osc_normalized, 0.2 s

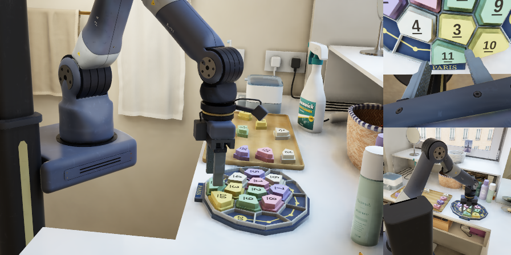R 52 -457 51, 0 0 -100, -61 -79 0, 55. Base. Camera -629 -1000 414, 71 64 -29, 68 -74 4

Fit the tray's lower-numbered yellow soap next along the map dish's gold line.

[0.173, 0.070, 0.082, 0.001, -0.001, 0.119, 0.32, 0.000, 0.000, 0.000]
